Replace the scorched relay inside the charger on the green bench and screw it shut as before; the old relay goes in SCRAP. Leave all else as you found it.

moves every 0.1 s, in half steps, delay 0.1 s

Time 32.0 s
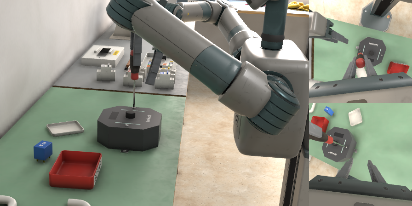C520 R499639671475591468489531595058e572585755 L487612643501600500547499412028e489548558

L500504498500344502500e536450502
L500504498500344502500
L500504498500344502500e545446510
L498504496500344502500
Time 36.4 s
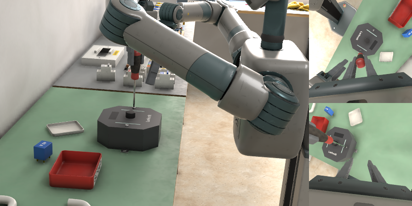C520 R499639671475591468489531595058e572586755 L487612642500600500418500442028e482561559

hold
L502504500500454500500
L502504500500406500500
L500504500500366498500e516466498
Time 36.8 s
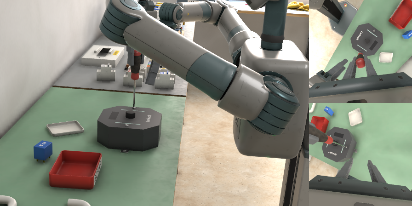C520 R499639671475591468489531595058e572586755 L487612643500600500437500423028e483560559

L500504500500350500500
L500504500500346500500
L500504500500346500500
L500504500500346500500e528454499
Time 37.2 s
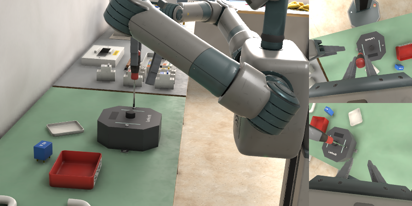C520 R499639671475591468489531595058e572585755 L487612643500600500503500400028e486553558

L498504500500344500500
L498504498500344502500
L498504498500344502500e537448504
L498504498500344502500
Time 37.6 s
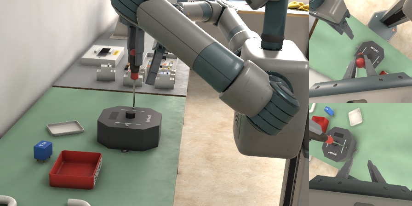C520 R499639671475591468490531595058e572586755 L487612643501600500576499435028e491545558

L498504498500344502500
L498504496498344502500e547448511
L498504496498344502500
L500504496498344502500
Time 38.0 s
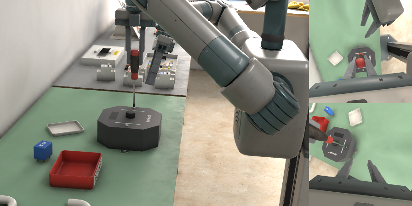C520 R499639671476591468490531595058e572585755 L487612643501600500599499513028e498537559

L500504496498346502500e558448522
L499504494498346502500
L501504494498344502500
L501504494498344502500e570452535
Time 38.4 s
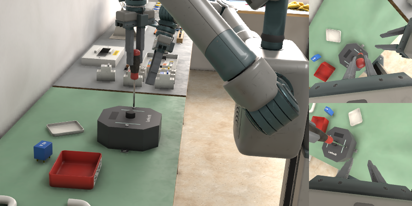C520 R499639671475591468489531595058e572585755 L486612643501600501557499582028e507528561

L501502494498344502500
L503502494498344500500
L504498496498352500500
L504490496496390500500
